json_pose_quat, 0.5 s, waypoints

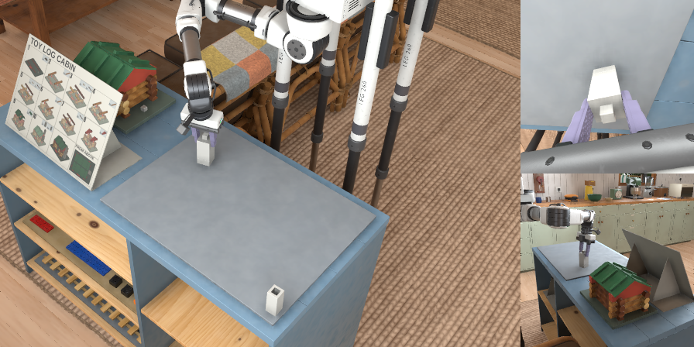R 539 -112 94, -17 -5 -98, 35 -94 -1, 39. Base. Camera 1571 875 1360, -57 -43 -70, -64 77 5
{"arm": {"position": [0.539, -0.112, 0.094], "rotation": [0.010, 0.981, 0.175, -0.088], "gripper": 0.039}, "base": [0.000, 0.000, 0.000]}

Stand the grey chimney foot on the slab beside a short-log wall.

{"arm": {"position": [0.539, -0.112, 0.135], "gripper": 0.000}}
